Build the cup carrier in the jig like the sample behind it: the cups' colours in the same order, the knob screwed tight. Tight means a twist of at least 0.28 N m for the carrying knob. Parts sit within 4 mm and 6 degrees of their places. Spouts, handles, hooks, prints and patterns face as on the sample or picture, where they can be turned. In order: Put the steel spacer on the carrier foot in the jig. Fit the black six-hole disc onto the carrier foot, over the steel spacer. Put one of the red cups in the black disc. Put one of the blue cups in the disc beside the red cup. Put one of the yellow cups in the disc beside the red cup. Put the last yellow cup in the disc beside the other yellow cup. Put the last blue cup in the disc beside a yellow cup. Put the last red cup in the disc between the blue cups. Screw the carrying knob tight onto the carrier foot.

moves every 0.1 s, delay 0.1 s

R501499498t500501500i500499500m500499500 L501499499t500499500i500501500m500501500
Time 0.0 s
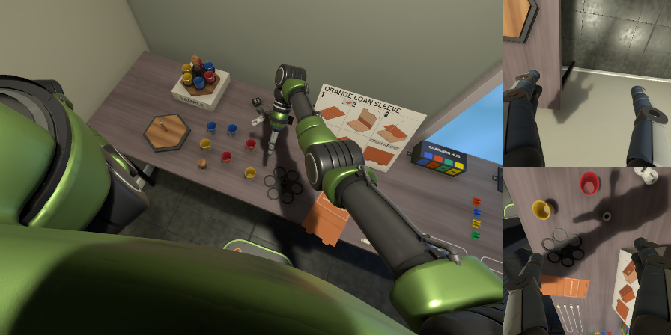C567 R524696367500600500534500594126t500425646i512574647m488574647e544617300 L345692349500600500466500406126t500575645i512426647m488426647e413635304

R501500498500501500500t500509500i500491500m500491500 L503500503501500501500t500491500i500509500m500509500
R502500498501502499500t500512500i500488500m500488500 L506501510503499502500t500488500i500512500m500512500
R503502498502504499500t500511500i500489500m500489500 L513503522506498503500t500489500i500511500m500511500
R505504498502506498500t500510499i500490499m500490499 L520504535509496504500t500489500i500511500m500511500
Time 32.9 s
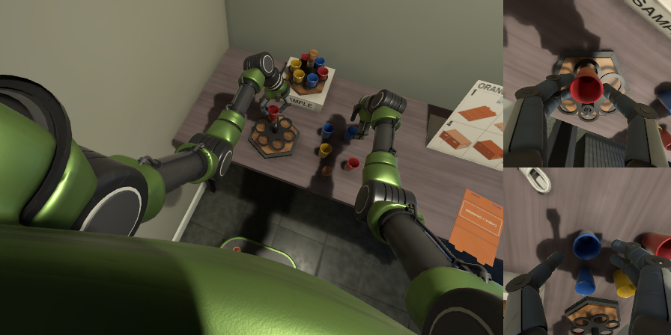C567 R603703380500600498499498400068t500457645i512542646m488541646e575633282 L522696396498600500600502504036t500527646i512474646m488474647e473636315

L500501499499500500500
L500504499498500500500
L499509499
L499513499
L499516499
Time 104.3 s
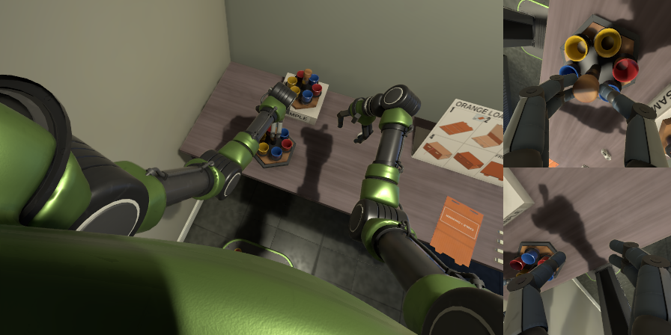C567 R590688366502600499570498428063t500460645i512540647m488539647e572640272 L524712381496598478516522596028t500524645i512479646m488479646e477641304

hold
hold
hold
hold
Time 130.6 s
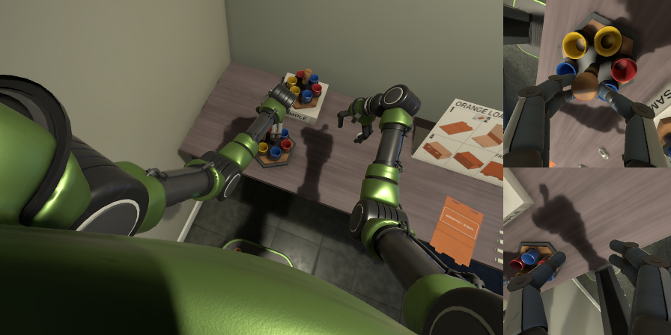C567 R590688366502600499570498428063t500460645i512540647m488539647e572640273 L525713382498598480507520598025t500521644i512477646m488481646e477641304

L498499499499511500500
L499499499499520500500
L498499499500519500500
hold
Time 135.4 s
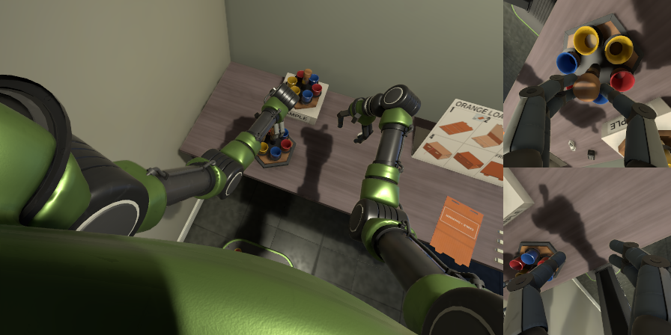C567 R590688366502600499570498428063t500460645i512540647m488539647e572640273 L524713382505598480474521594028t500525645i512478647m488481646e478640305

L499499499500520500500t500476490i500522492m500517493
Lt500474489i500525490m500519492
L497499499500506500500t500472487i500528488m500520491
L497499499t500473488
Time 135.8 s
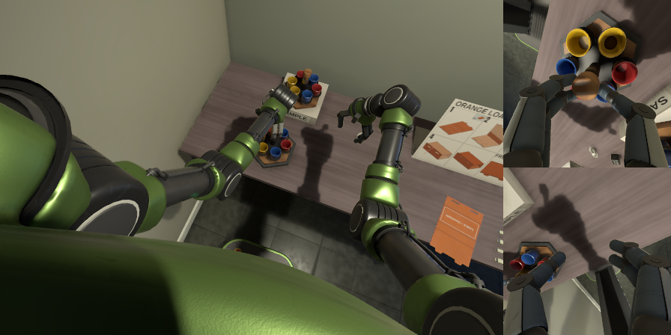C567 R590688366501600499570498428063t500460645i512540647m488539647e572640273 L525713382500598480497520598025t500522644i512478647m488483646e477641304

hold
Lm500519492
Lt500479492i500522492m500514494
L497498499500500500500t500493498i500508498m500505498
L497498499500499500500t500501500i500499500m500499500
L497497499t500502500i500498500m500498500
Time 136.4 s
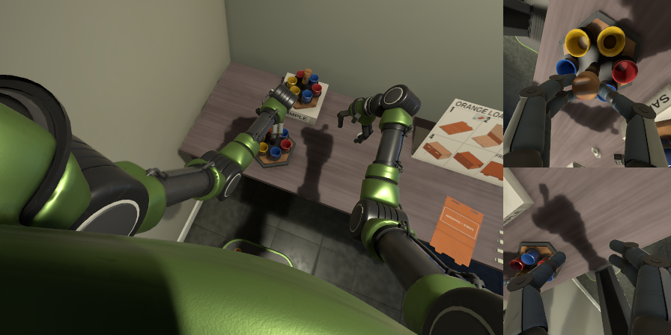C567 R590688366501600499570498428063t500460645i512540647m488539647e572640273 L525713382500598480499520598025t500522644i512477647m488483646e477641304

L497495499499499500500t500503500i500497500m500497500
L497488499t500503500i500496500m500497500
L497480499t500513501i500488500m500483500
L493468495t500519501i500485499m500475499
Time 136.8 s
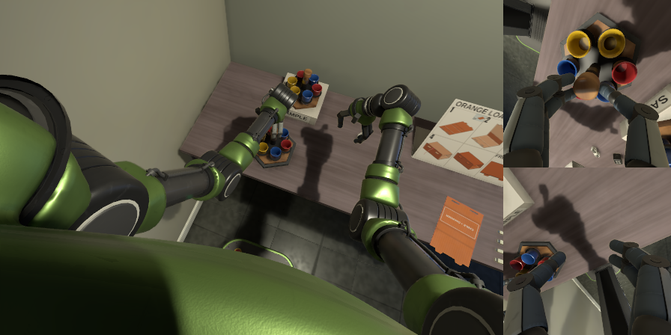C567 R590688366502600499570498428063t500460645i512540647m488539647e572640273 L524712382500598479498521598033t500526644i512474647m488479646e478641304

L487460490t500513501m500480500
L475463480m500491500
L464472473m500499501
L463483471i500499500
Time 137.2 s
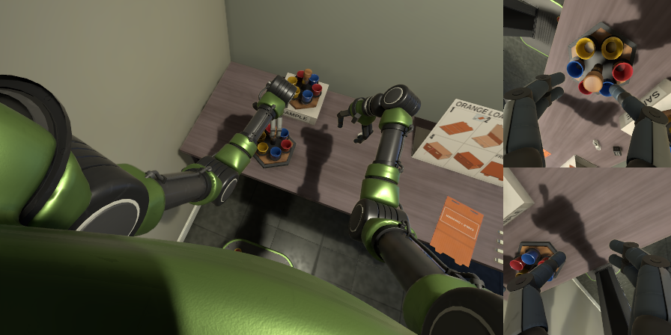C567 R590688366501600499570498428063t500460645i512540647m488539647e572640273 L521701379500598480498520598066t500542645i512460647m488458646e474644300

L468490476
L479495484500500500500m500501500
hold
hold
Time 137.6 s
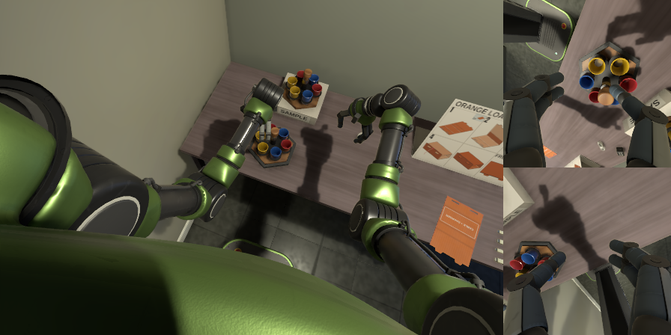C567 R590688367502600499570498428063t500460645i512540647m488539647e572640273 L511697372501598480498520598066t500542645i512459646m488458647e468648292

hold
hold
hold
hold
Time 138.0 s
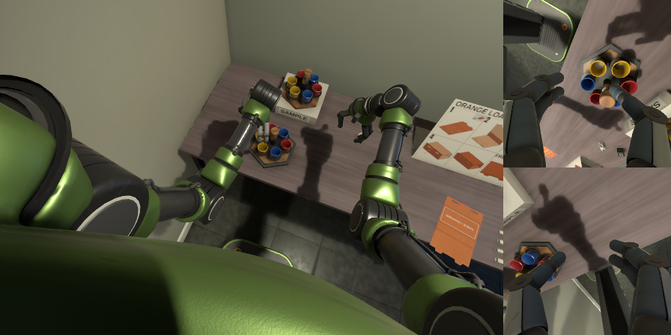C567 R590688366502600499570498428063t500460645i512540647m488539647e572640273 L510697371500598479498521598066t500542645i512459646m488459647e467649290

hold
hold
hold
hold
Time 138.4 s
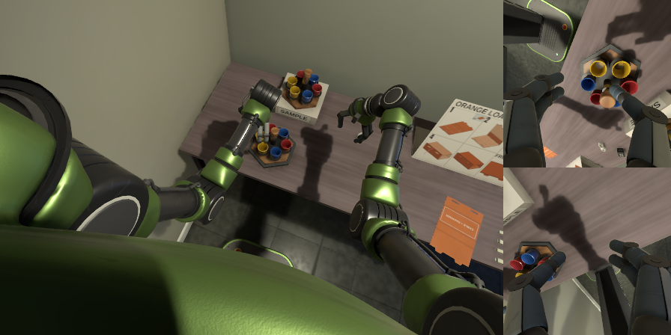C567 R590688366502600499570498428063t500460645i512540647m488539647e572640273 L510697371500598479498521598066t500542645i512459646m488459647e467649291

hold
hold
hold
hold
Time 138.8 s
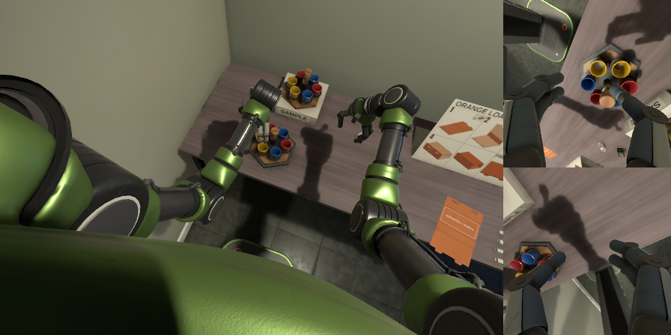C567 R590688366502600499570498428063t500460645i512540647m488539647e572640273 L510697371500598479498521598066t500542645i512459646m488459647e467649291

done
